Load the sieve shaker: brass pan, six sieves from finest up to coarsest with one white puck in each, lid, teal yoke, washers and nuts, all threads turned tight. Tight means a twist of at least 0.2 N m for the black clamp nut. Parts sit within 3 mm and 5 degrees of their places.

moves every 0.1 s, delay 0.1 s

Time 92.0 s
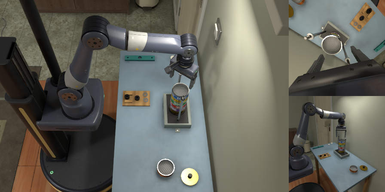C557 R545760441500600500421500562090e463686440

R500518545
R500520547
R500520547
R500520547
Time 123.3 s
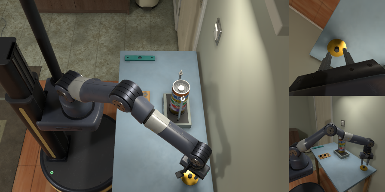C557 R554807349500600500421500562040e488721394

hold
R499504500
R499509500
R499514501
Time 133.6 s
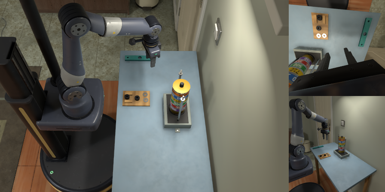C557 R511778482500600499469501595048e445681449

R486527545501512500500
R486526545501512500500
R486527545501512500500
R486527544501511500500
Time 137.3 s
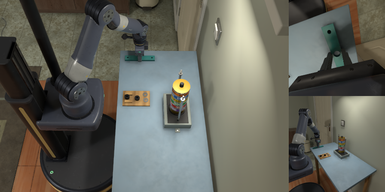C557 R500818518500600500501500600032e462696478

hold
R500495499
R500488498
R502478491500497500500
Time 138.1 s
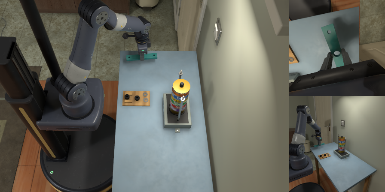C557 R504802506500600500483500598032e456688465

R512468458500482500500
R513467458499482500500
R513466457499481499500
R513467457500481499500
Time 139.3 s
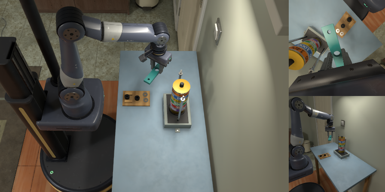C557 R521760451500600501414500551032e440679440

R513468458499482500500
R517472462499481500500
R523477468499482500500
R531484478500482500500
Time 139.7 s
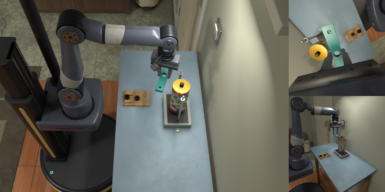C557 R528748434500600500403500524032e445680437

R540492489500483500500
R538500496499486500500
R527507499500490499500
R514511499500495499500
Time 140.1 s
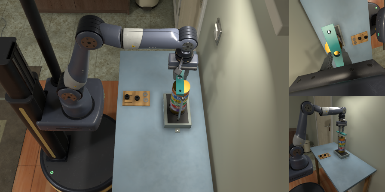C557 R544747431500600500400500503032e460685436

R505514499
R500511500
hold
hold
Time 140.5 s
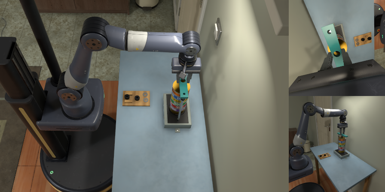C557 R545752431500600500400500502032e462686436

R499499500
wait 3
R499500499
R498502499
R498504499
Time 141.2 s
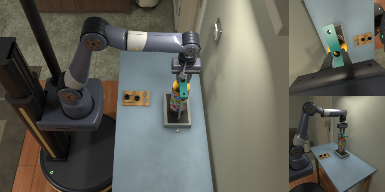C557 R545753431500600500400500502032e462686436

R499504500
R500503500
R499503500
R499504499
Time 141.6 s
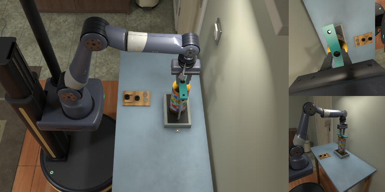C557 R545755431500600500400500502032e462686436

R499504499
R499504500
R499504500
R499503500
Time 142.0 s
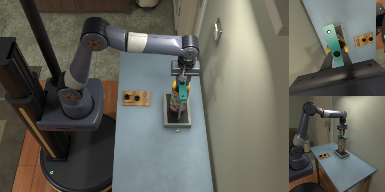C557 R545757431500600500400500502032e462686436

R499503499
R499504499
R499504500
hold
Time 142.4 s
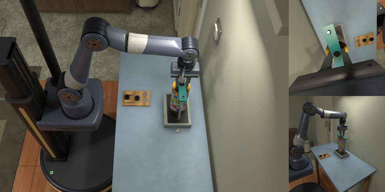C557 R545759431500600500400500502032e462686436

hold
R499499499
hold
hold
hold
R499499500500500500510
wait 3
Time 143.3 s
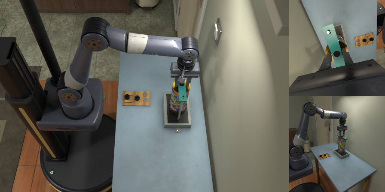C557 R545759431500600500400500502042e462686436

R500497500
R500491500
R496484499
R487476499
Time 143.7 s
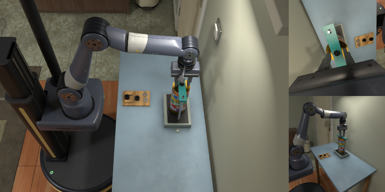C557 R545756431500600500400500502042e461686436

R476476500
R463486502500502500500
R457502505
R462519510500502500500
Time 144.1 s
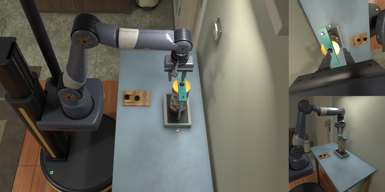C557 R533749432500600500400500503042e447681437

R471532515500502500500
R478540518500502500500
R482543520501502500500
R483544520501502500500
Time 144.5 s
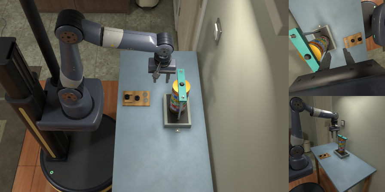C557 R521764439500600499400500506042e441679438

R483544520500502500500
R484544520500502500500
R484543520
R483544520501502500500
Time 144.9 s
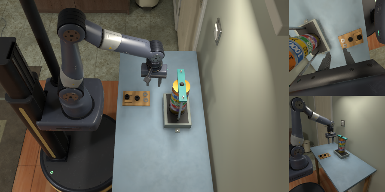C557 R514784448500600500400500509042e444680441

R485542518
R487542516500501500500
R489539512500501500500
R494528506
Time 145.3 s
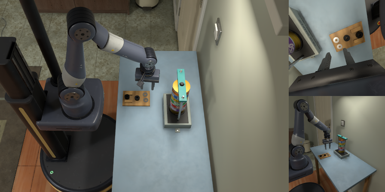C557 R508803456500600499401500511042e454683445

R498516502
R499507500
hold
hold
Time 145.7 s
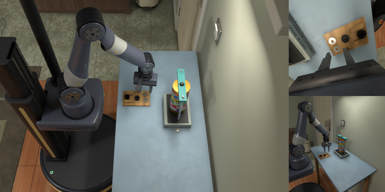C557 R507810457500600500401500512042e457684446

R500499500500500500494
R500500500
R500502499
R500503499
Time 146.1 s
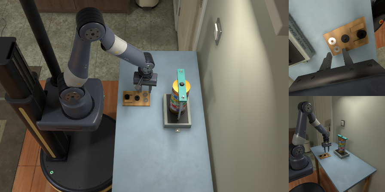C557 R507810457500600500401500512036e457684446

R500504500
R499505500
R499505499
R500505499
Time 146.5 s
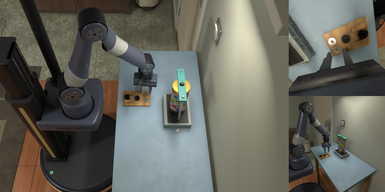C557 R507812457500600500401500512036e459685446

R500505499
R500504500
R499504500
R499505500
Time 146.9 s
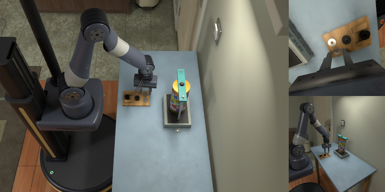C557 R507814457500600500401500512036e461686447

R499505499
R500505499
R500504499
hold
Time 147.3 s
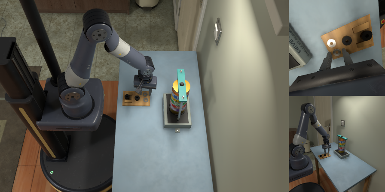C557 R507817457500600500401500512036e463687447

R499501500
hold
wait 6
R500500499500500500481
hold
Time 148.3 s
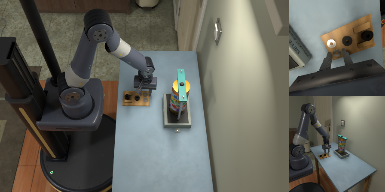C557 R507817457500600500401500512034e463687447

hold
hold
R499499500
R500493500
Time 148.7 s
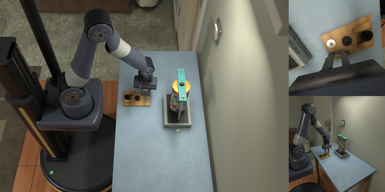C557 R507817457500600500401500512025e463687447

R500485499
R502471495500496500500
R506458491500492500500
R508450489500489500500
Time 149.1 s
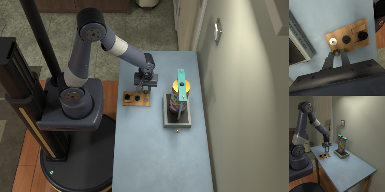C557 R508805455500600500400500505025e454683444

R509449487500486500500
R510448486500485500500
R509448485500486500500
R510448485500485500500
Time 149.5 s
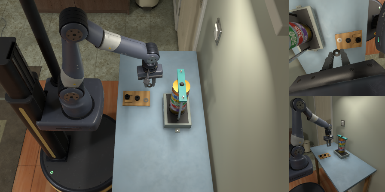C557 R512781449501600500401501484025e441679440

R510449486500485501500
R510449486499486501500
R510447486499485500500
R512448486500484500500
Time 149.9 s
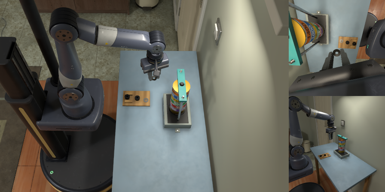C557 R517758443500600500408500462025e435678438

R515450488500484500500
R525458495500483500500
R536471504500483500500
R545484512500484501500
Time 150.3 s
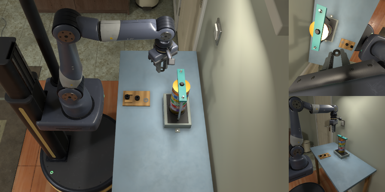C557 R527740441500600500420500439025e443680438

R547495518500485500500
R539505517500488499500
R527510512500492499500
R513513505
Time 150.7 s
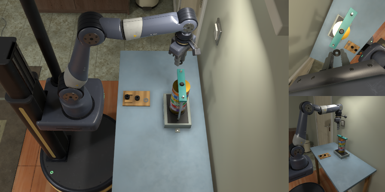C557 R544740448500600500432500426025e460685441

R505516501500499500500
R500511500
R499504500
hold
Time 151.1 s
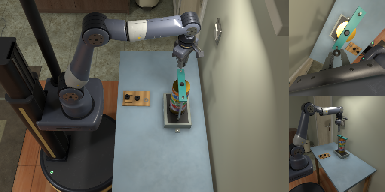C557 R545745448500600500433500426025e462686441

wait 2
R499500499
R499501499
R499503499
R499504499
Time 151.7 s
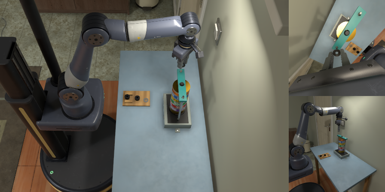C557 R545746448500600500433500426025e462686441

R499504499
R499504499
R499505499
R499505500
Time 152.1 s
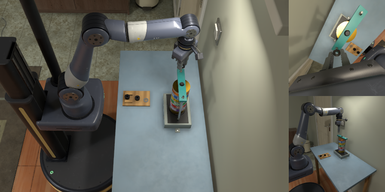C557 R545748448500600500433500426025e462686441

R500504500
R500504500
R499505499
R499505499
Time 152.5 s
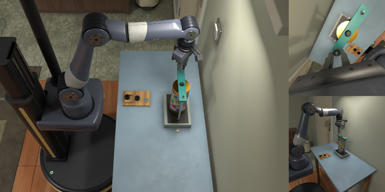C557 R545750448500600500433500426025e462686441

R499504499
R499504500
R499504500
R499505499
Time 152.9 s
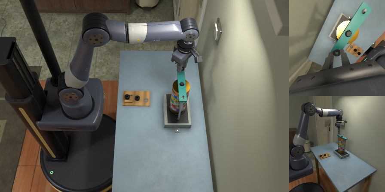C557 R545752448500600500433500426025e462686441

R499505499
R499504499
R499504500
R499505500
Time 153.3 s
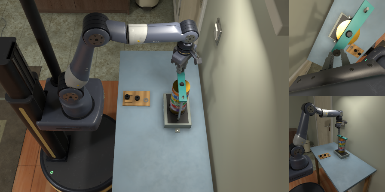C557 R545755448500600500433500426025e462686441

R499505499
R500504499
R500503499
R499502500
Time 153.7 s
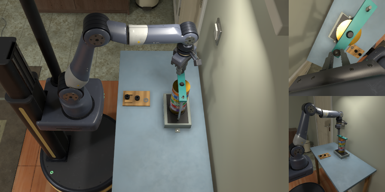C557 R545757448500600500433500426025e463686441

hold
hold
R499500499501500500511
hold
R499500499500500500500
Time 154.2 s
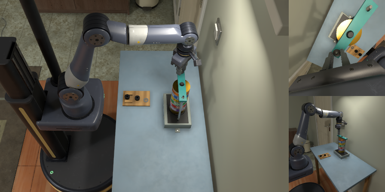C557 R545757448500600500433500426032e462686441

hold
hold
R498494499
R496487499
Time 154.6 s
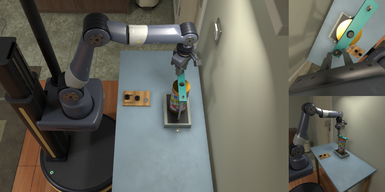C557 R545757448500600500433500426036e462686441

R487484499
R473487498
R459492498
R450498498
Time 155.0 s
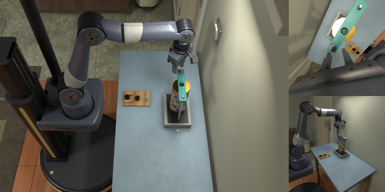C557 R537751447500600500433500426036e451682440

R450510498
R454524498
R467537499
R478547500
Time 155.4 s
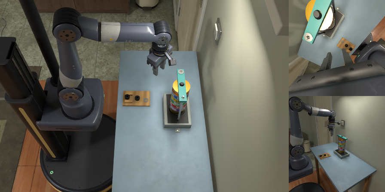C557 R517759447500600500433500426036e435678439

R487552501
R490552501
R491552501
R491554501
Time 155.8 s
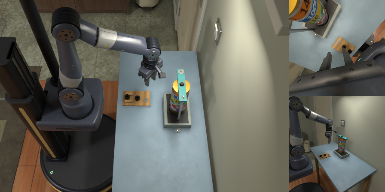C557 R511782448500600500433500426036e441679440

R492553501
R492551501
R495539501
R497527500
